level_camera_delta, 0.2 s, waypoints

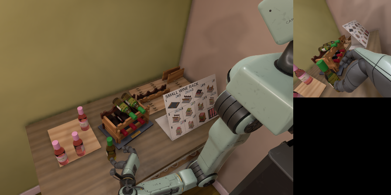R -88 892 494, -61 50 61, 71 0 71, 59, tips 20 17 148, 31 96 150, 8 96 150, -14 48 79. Base. Camera 1012, 4 70 72, 100 -6 0

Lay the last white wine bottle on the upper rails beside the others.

R490508510500500500501t500500500i500500500r500500500
